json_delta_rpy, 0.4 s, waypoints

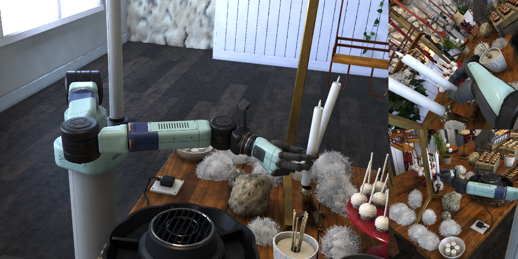R 139 778 211, -44 89 -10, 90 44 -4, 16, tips 15 31 125, 23 62 126, 6 62 125, -10 43 56, -22 42 51. Camera 1235 935 747, -84 -36 -41, -41 91 4

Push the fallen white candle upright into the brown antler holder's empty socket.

{"arm": {"position": {"x": -1.6, "y": 3.3, "z": -3.0}, "rotation": {"roll": 0.1, "pitch": 0.2, "yaw": 0.1}, "grip": 0.02, "thumb": {"thumb_x": 1.3, "thumb_y": 10.8, "thumb_z": -2.6}, "index": {"index_x": -0.8, "index_y": -7.1, "index_z": -2.3}, "middle": {"middle_x": 0.4, "middle_y": -3.7, "middle_z": -2.0}, "ring": {"ring_x": 0.6, "ring_y": -1.2, "ring_z": 0.6}, "little": {"little_x": 0.7, "little_y": -0.8, "little_z": 0.7}}}
